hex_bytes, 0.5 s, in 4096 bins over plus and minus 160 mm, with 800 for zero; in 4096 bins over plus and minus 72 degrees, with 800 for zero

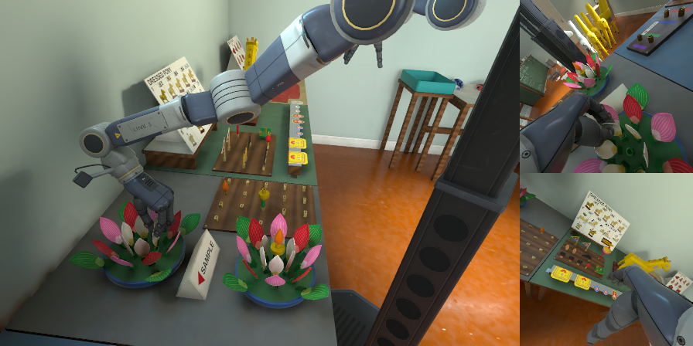R 385 204 1110, 0 100 0, -95 0 33, 96, tips 15 -12 123, 21 106 124, 4 106 125, -13 107 122, -28 104 102. L -222 499 522, -2 100 -5, -97 -1 24, 0, tips 15 -39 125, 23 -54 126, 6 -54 125, -10 -41 62, -22 -39 56. Base. Camera 604, 3 53 85, 100 -5 0

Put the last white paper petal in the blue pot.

8008008008008008000008008008008008008008008008008008008008008008007FA81F8BC800800800FFF800800800800800800800800800800800800800800800800800800
